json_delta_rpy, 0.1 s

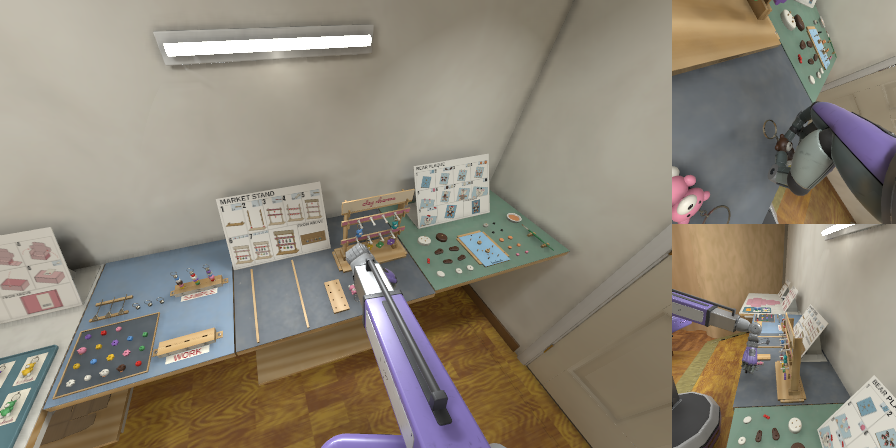R 620 11 25, -30 -4 -95, 42 -90 -9, 2, tips 18 31 104, 19 62 105, 7 33 76, -8 29 70, -17 30 61. Base. Camera 56 174 877, 74 2 -67, 2 -100 0

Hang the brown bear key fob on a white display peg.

{"arm": {"position": {"x": 7.5, "y": -2.2, "z": 7.8}, "rotation": {"roll": 4.5, "pitch": -2.7, "yaw": 1.1}, "grip": 0.00}}
